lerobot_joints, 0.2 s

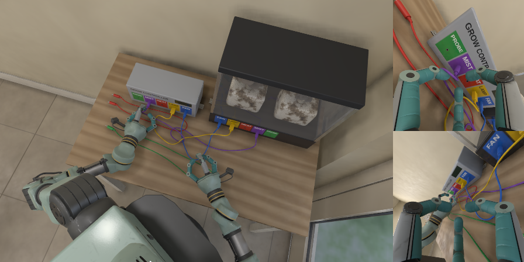R joints 27 18 -74 98 7 -4 -154, 394 179 91, 34 94 -8, -3 -8 -100, 28, tips 0 -22 133, 19 11 132, -19 11 133. L joints -29 34 -2 114 -40 -52 -75, 381 480 54, 84 50 -22, 19 11 98, 33, tips 0 23 133, 23 -13 133, -22 -12 133. Torso joints 434. Base. Camera 161 -9 1101, 28 24 -93, 72 -69 4
{"right_j1.pos": 26.9, "right_j2.pos": 17.9, "right_j3.pos": -74.1, "right_j4.pos": 97.6, "right_j5.pos": 7.1, "right_j6.pos": -4.2, "right_j7.pos": -154.2, "right_grip.pos": 20, "right_thumb_x.pos": 0.0, "right_thumb_y.pos": -22.2, "right_thumb_z.pos": 132.5, "right_index_x.pos": 19.1, "right_index_y.pos": 10.9, "right_index_z.pos": 132.5, "right_middle_x.pos": -19.3, "right_middle_y.pos": 11.3, "right_middle_z.pos": 132.8, "left_j1.pos": -29.4, "left_j2.pos": 33.8, "left_j3.pos": -2.3, "left_j4.pos": 114.3, "left_j5.pos": -40.0, "left_j6.pos": -52.5, "left_j7.pos": -74.9, "left_grip.pos": 24, "left_thumb_x.pos": 0.0, "left_thumb_y.pos": 22.8, "left_thumb_z.pos": 132.6, "left_index_x.pos": 22.8, "left_index_y.pos": -12.7, "left_index_z.pos": 133.1, "left_middle_x.pos": -22.0, "left_middle_y.pos": -12.3, "left_middle_z.pos": 132.7, "t1.pos": 434.3, "forward.pos": 0.0, "left.pos": 0.0, "turn_left.pos": 0.0}

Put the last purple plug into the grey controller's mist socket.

{"right_j1.pos": 26.9, "right_j2.pos": 17.9, "right_j3.pos": -74.1, "right_j4.pos": 97.6, "right_j5.pos": 7.2, "right_j6.pos": -4.2, "right_j7.pos": -154.2, "right_grip.pos": 20, "right_thumb_x.pos": 0.0, "right_thumb_y.pos": -22.1, "right_thumb_z.pos": 132.5, "right_index_x.pos": 18.9, "right_index_y.pos": 11.1, "right_index_z.pos": 132.6, "right_middle_x.pos": -19.0, "right_middle_y.pos": 11.2, "right_middle_z.pos": 132.6, "left_j1.pos": -37.2, "left_j2.pos": 34.8, "left_j3.pos": -0.1, "left_j4.pos": 128.2, "left_j5.pos": -29.3, "left_j6.pos": -60.7, "left_j7.pos": -81.4, "left_grip.pos": 21, "left_thumb_x.pos": 0.0, "left_thumb_y.pos": 22.8, "left_thumb_z.pos": 132.6, "left_index_x.pos": 20.6, "left_index_y.pos": -11.9, "left_index_z.pos": 133.2, "left_middle_x.pos": -21.0, "left_middle_y.pos": -11.7, "left_middle_z.pos": 132.8, "t1.pos": 434.3, "forward.pos": 0.1, "left.pos": 0.0, "turn_left.pos": 0.0}
